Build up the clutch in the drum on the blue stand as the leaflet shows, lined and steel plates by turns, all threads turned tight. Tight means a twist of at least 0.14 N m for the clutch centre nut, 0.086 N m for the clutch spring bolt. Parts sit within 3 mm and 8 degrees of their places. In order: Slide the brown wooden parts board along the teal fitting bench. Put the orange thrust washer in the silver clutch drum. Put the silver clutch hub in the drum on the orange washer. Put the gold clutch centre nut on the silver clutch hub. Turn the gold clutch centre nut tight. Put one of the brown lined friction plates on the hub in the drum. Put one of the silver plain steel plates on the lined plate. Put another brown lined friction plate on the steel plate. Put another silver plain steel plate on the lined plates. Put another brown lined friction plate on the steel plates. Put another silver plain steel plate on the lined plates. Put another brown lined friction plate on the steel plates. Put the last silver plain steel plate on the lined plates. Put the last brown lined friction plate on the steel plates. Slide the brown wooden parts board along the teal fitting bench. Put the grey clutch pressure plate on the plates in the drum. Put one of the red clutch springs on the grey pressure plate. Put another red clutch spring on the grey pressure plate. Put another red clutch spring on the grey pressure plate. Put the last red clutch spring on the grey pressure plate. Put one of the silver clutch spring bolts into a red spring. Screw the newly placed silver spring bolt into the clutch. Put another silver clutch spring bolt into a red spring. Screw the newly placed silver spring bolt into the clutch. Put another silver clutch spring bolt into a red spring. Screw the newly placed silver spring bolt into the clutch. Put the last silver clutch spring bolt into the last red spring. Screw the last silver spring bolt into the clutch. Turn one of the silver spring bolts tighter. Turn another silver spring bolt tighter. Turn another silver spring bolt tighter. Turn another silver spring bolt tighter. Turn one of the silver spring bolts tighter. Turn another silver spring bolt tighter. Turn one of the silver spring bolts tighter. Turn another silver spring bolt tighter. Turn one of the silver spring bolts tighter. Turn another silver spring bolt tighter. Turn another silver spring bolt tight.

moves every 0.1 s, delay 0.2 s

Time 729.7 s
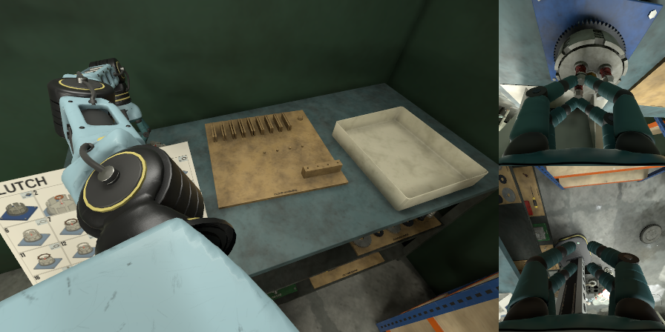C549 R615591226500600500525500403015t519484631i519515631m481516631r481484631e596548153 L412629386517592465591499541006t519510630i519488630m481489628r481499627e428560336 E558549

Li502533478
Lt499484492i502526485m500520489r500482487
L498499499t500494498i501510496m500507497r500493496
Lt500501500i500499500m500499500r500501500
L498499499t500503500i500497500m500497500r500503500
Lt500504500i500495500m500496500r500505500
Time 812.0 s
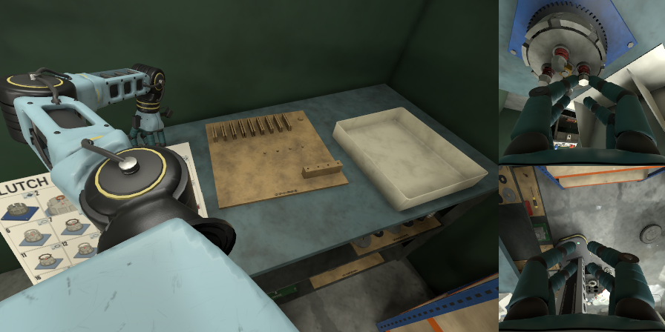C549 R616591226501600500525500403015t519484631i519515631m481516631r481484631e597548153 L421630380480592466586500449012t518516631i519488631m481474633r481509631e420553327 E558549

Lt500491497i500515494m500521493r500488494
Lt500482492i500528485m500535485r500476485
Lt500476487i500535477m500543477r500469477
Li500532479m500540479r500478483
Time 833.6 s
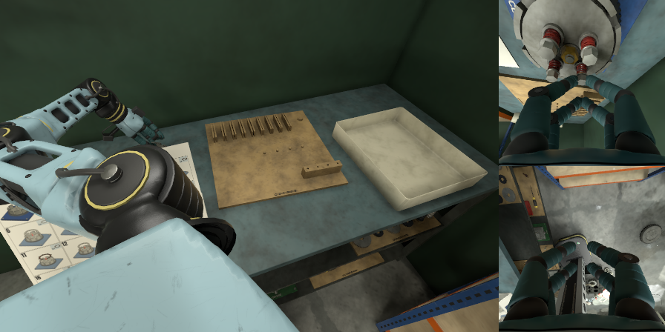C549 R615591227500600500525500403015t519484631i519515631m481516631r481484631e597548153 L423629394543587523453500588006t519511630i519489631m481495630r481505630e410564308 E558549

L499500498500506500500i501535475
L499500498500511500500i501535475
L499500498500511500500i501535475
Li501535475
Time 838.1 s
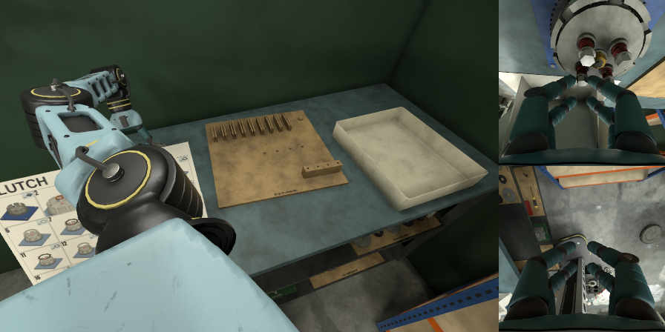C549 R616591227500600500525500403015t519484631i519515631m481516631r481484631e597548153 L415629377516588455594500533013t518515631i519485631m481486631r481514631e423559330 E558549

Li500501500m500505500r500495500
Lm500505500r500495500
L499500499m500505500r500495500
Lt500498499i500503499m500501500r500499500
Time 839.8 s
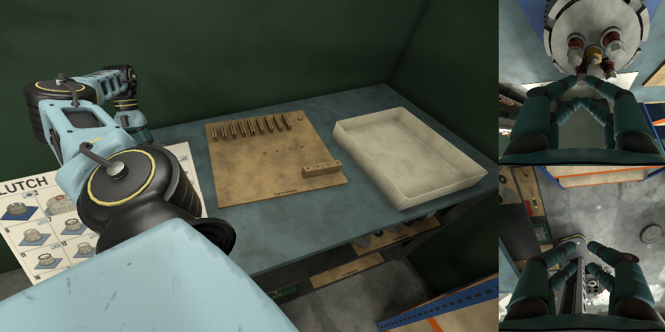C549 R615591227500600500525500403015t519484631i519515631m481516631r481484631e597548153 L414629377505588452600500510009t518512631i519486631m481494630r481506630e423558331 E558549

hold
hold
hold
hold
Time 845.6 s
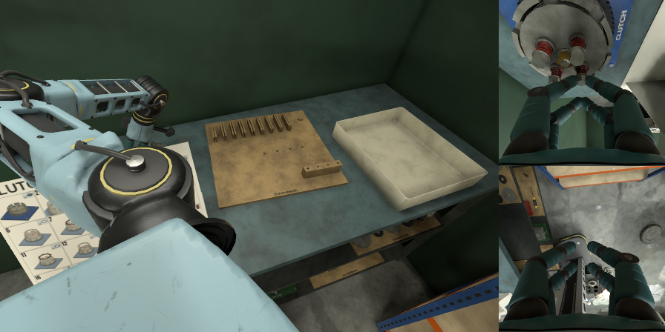C549 R616591227500600500525500403015t519484631i519515631m481516631r481484631e597548153 L410629379452587491518500402006t519511630i519488631m481495629r481505630e414550319 E558549

L500500501500518500500
L500500501500519500500
L500500500500515500500
hold
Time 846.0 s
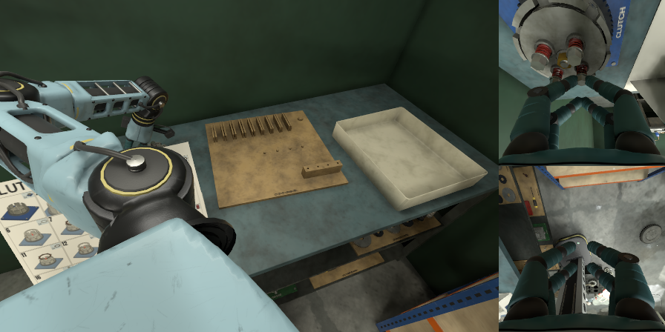C549 R616591227500600500525500403015t519484631i519515631m481516631r481484631e597548154 L410629380452587497506500400006t519511630i519488631m481495629r481505630e412549316 E558549

hold
hold
hold
Lt500483492i500527485m500524485r500476485
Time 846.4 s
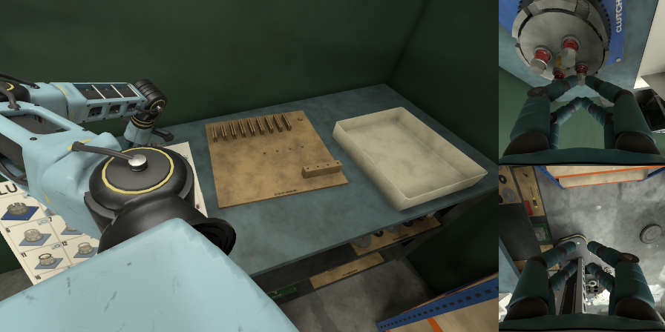C549 R616591227500600500525500403015t519484631i519515631m481516631r481484631e597548153 L410629380451587502496500400006t519511630i519488631m481495629r481505630e412548315 E558549

Lt500494498i500510496m500509496r500491496
Lt500501500i500499500m500499500r500501500
Lt500503500i500497500m500497500r500503500
Lt500505500i500495500m500495500r500505500
L500500500t500507500i500494500m500491500r500510500
Lt500507501i500493500m500491501r500510501
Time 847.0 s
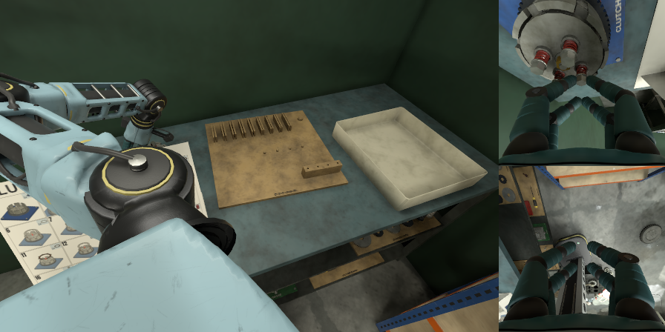C549 R616591227500600500525500403015t519484631i519515631m481516631r481484631e597548153 L410629380452587502496500400013t519514630i519485631m481492630r481508630e412548315 E558549

Lt500503500i500498500m500492501
hold
Lt500499500i500502500r500502500
hold
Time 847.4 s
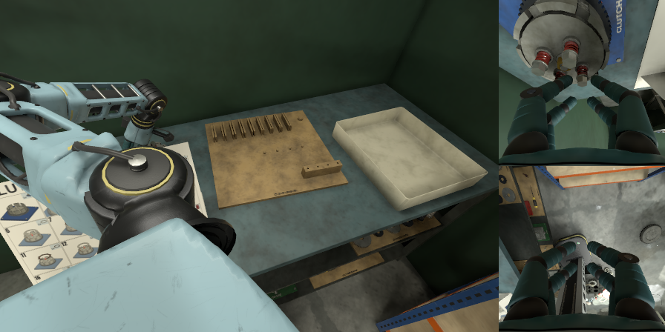C549 R616591227500600500525500403015t519484631i519515631m481516631r481484631e597548153 L410629380452587502496500400023t519519631i519480631m481483631r481517631e412548315 E558549

Lm500499500r500501500
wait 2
L499500497500477500500e506508512
L499500495500454500500
Re500499500 L501500494500435500500e518518531
L503499494500427500500e521519532
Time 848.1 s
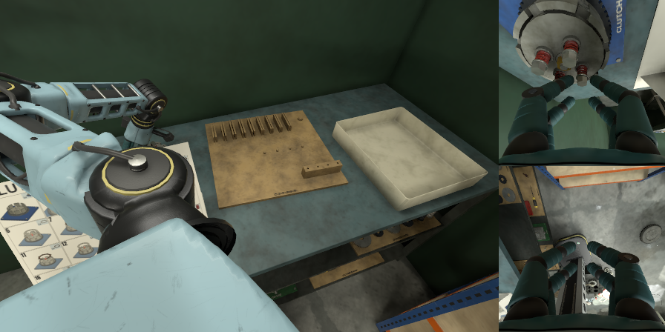C549 R616591227500600500525500403015t519484631i519515631m481516631r481484631e597548154 L410629380452588497506500400021t519519631i519481631m481482631r481518631e413550318 E558549

L504499495500424500500e522517530
L505498495500424500500e521514527
L505498496500424501500e519513521
L506498497500424501500t500495500i500505500m500505500r500495500e515513516
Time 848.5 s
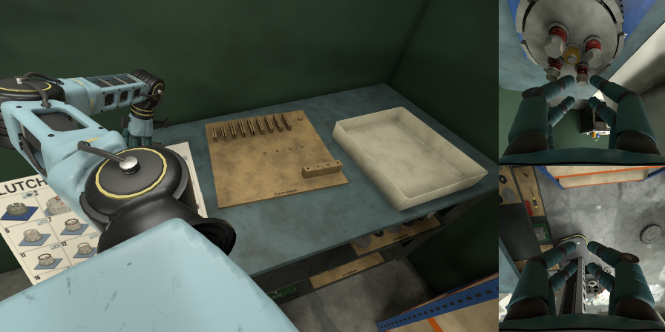C549 R615591227500600500525500403015t519484631i519515631m481516631r481484631e596547153 L411630377468588464574500432021t519519631i519482631m481482631r481518631e419555327 E558549

L506498499500423500500e510513509
Re501504501 L506498500500427500500t500495500i500505500e503510501
L504499500500446500500t500499500i500502500m500505500r500495500e499508497
L502499499t500501500i500500499m500505500r500495500
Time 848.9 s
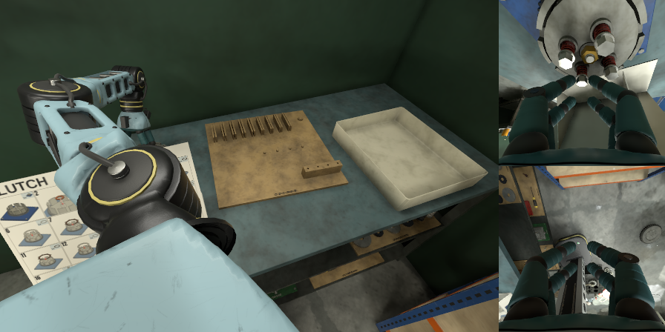C549 R615591226500600500525500403015t519484631i519515631m481516631r481484631e597548153 L414630377504588452600500508014t519515631i519485631m481485631r481515631e423559331 E558549

hold
Lm500505500r500495500
Lm500505500r500495500
Li500499500m500505500
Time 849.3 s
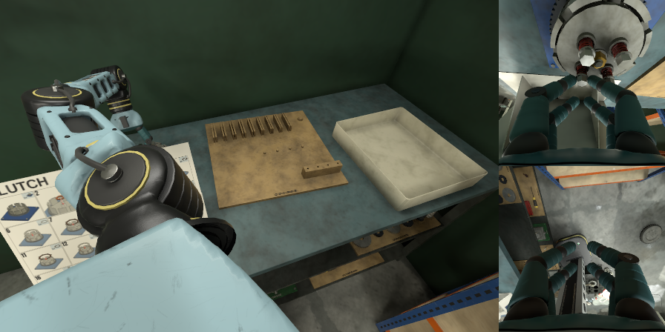C549 R616591227501600500525500403015t519484631i519515631m481516631r481484631e597549153 L415630377521587456590500543015t519515631i519484631m481490631r481510631e423560330 E558549

Lt500496499i500505499m500505498r500495498
Lt500494498i500509497m500507496r500493496
Lt500493498m500508496r500492496
Li500507498m500507497
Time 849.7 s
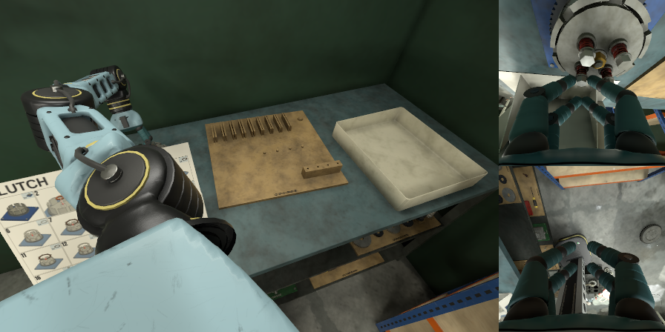C549 R616591227500600500525500403015t519484631i519515631m481516631r481484631e597549153 L415630377521587456590500543012t519514631i519486630m481494631r481506631e423560330 E558549

hold
Lt500496499
Li500507498
hold
L499500498500505500500
L499500498500510500500
L498500498500515500500
L498500498500516500500
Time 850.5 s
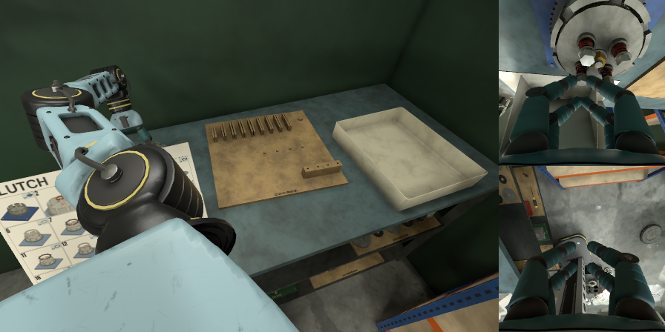C549 R616591227500600500525500403015t519484631i519515631m481516631r481484631e597549153 L415629377520587456591500541010t519512631i519487630m481494630r481506630e423560330 E558549

L498500498500512500500
L499500499
L499500499500503500500
hold
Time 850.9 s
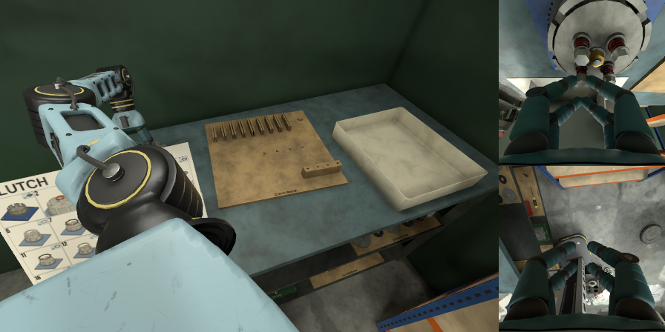C549 R615591227500600500525500403015t519484631i519515631m481516631r481484631e597549153 L414629377513588453596500527010t519513631i519487630m481494631r481506630e423559331 E558549

hold
hold
L499500499500507500500
L498500498500513500500
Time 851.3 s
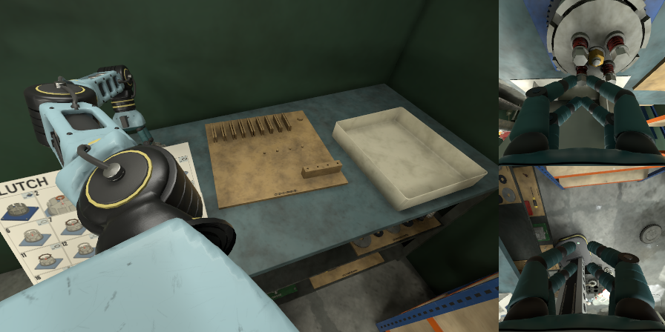C549 R615591227500600500525500403015t519484631i519515631m481516631r481484631e597549153 L414629377512587453597500526010t519513631i519487630m481494631r481506630e423559331 E558549

L498500498500519500500
L498500498500520500500
L498500499500515500500
L499500499500509500500
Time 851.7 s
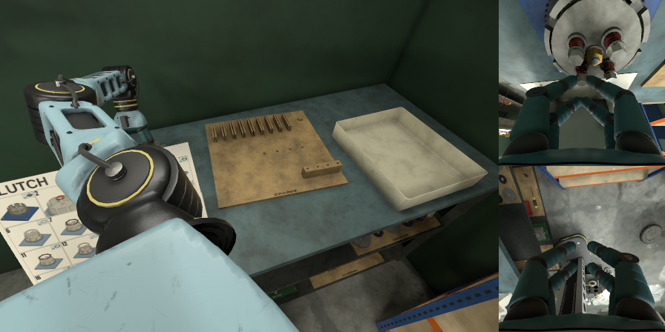C549 R615591227500600500525500403015t519484631i519515631m481516631r481484631e597549153 L414629377505588452600500510010t519513631i519487630m481494631r481506630e423558331 E558549

hold
hold
hold
L499500499500507500500
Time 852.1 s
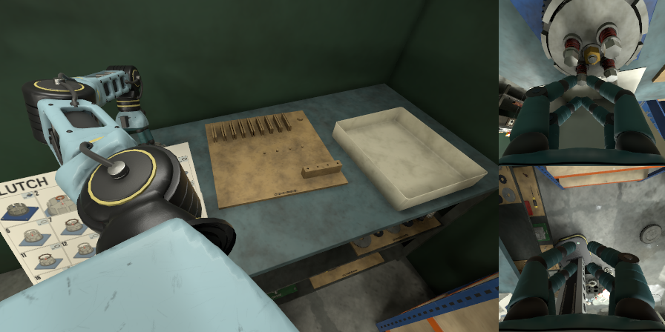C549 R615591227500600500525500403015t519484631i519515631m481516631r481484631e597549153 L414629377501588452600500502010t519513631i519487630m481494631r481506630e423558331 E558549

L498500499500513500500
L498500499500518500500
L498500499500520500500e497499497
L498500499500515500500
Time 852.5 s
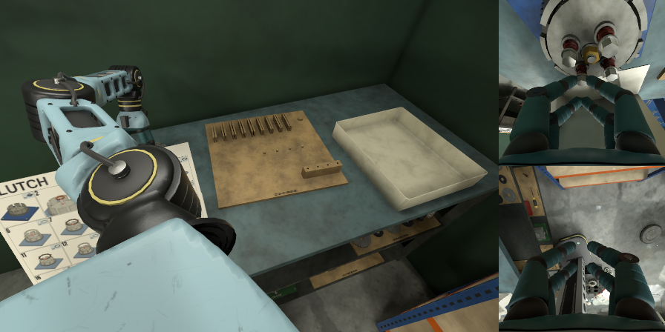C549 R615591227500600500525500403015t519484631i519515631m481516631r481484631e597549153 L413629377496588452600500492009t519513631i519487630m481494631r481506630e423557331 E558549

hold
hold
hold
hold
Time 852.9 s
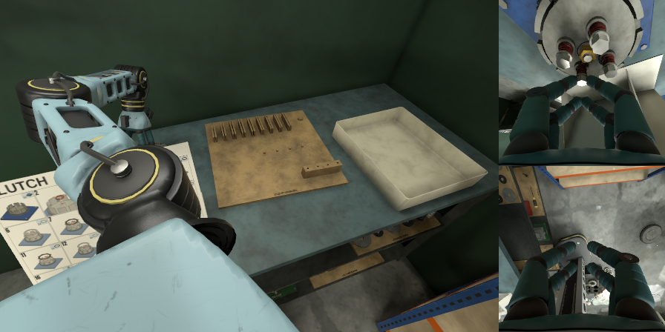C549 R615591227500600500525500403015t519484631i519515631m481516631r481484631e597548153 L413629377490588453598500479009t519513631i519487631m481494631r481506630e422557330 E558549

L499500499500507500500
L498500499500514500500
L498500499500519500500
L498500499500520500500
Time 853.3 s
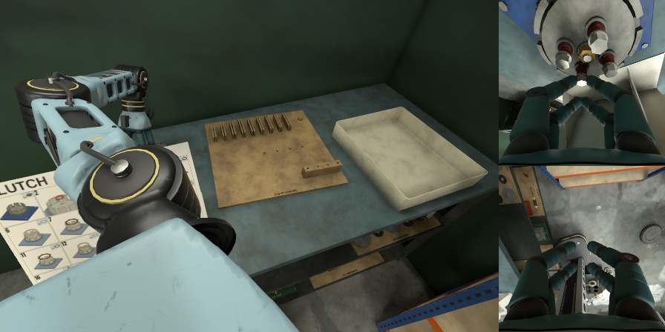C549 R615591227500600500525500403015t519484631i519515631m481516631r481484631e597548153 L413629377487588453596500474009t519513631i519487631m481494631r481506630e422556330 E558549

L498500499500516500500
L499500499i500508497m500508497r500492497
hold
Lt500494498i500510496m500510496r500490496
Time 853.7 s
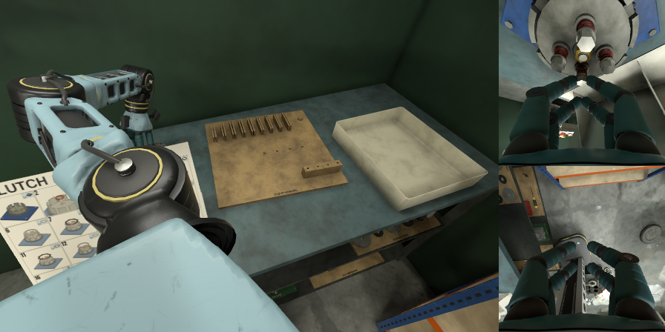C549 R615591227500600500525500403015t519484631i519515631m481516631r481484631e597548153 L412629377479588457590500457009t519512631i519487631m481494631r481506630e421555329 E558549

Lt500493497i500512495m500512494r500488494
hold
L499500499500501500500t500491497i500514494m500514493r500486493
L499500499500506500500t500491496i500516493m500515492r500485492
L499500500500512500500t500490496i500517492m500516491r500484491
L498500500500516500500t500489496i500518492m500517491r500483491e496500495
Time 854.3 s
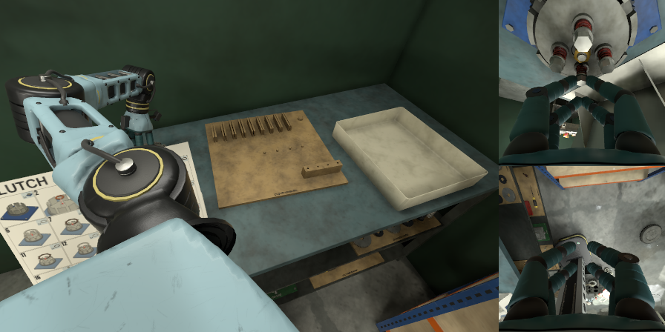C549 R616591227500600500525500403015t519484631i519515631m481516631r481484631e597548153 L412629377478588457589500455008t519512630i519487630m481494631r481506630e421555329 E558549

L498500500500518500500t500489495i500519491m500518490r500481490
L499500500500514500500t500488495i500520490m500519489r500480489
Lt500487494i500521489m500520488r500479488
Lt500486494i500522489m500522487r500478487
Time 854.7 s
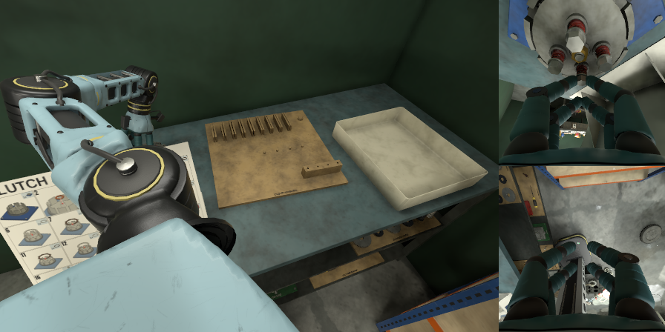C549 R615591227500600500525500403015t519484631i519515631m481516631r481484631e597548154 L411629377472587461581500441008t519512630i519488630m481495630r481505630e419554327 E558549

Li500523488
Lt500485493i500524487m500524485r500476485
Lt500484493i500526486r500475485
L499500499500501500500t500484492i500527485m500526483r500474483
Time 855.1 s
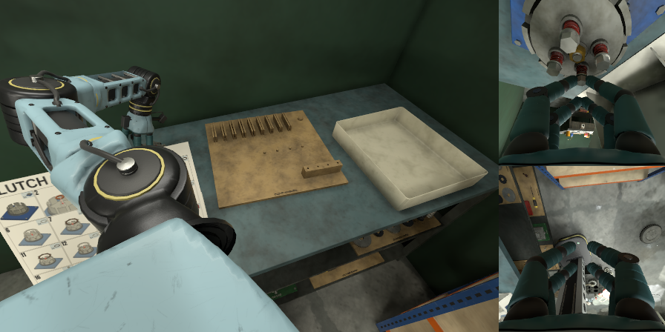C549 R616591227500600500525500403015t519484631i519515631m481516631r481484631e597548154 L411629378470587462578500437007t519511630i519488630m481495630r481505630e419554327 E558549

L499500499500505500500
L499500500500511500500t500482491i500529483m500528481r500473481
L499500500500515500500i500529482r500472481
L499500500500516500500t500481490i500530481m500530479r500471479
L499500500500513500500t500480490i500532480r500470479
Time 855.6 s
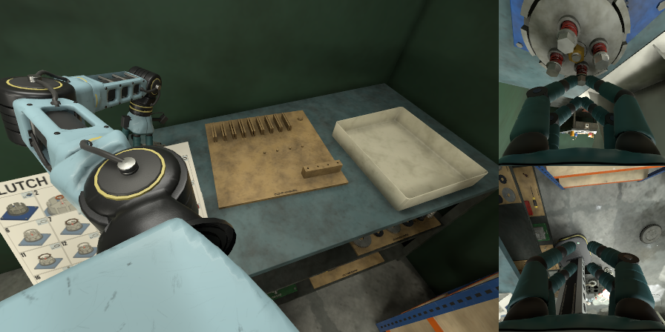C549 R616591227500600500525500403015t519484631i519515631m481516631r481484631e597548154 L411629378466587465572500431007t519511630i519488630m481495630r481505630e419554326 E558549

Lt500480489i500532479m500531477r500469477
Lt499479489i500533478m500532476
hold
hold
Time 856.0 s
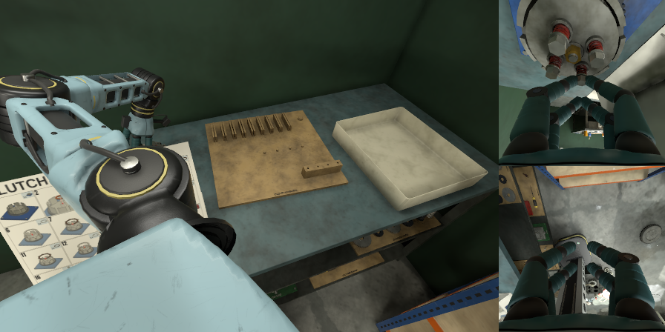C549 R616591227500600500525500403015t519484631i519515631m481516631r481484631e597549154 L411629378463587469564500424007t519511630i519488630m481495630r481505630e418553325 E558549

hold
L499499500500507500500
L499499500500514500500
L499499500500514500500e495499494
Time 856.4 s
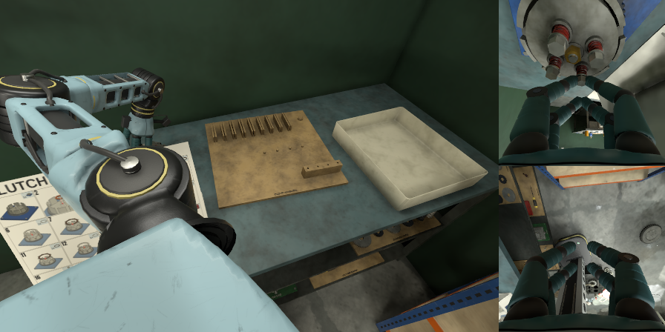C549 R616591227500600500525500403015t519484631i519515631m481516631r481484631e597548154 L411629378462587469563500423006t518511630i519488630m481495630r481505630e418553325 E558549

hold
hold
hold
hold
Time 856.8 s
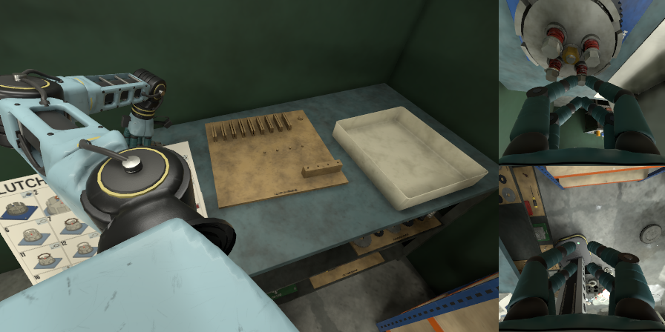C549 R615590227500600500525500403015t519484631i519515631m481516631r481484631e597548154 L411629378459587474554500416006t518511630i519488630m481495630r481505630e417552324 E558549

L500500500500505500500
L499500500500509500500
L499500500500513500500t500482491i500530481m500529480r500471480
L499499500500514499500t500481490i500532479m500531478r500470478
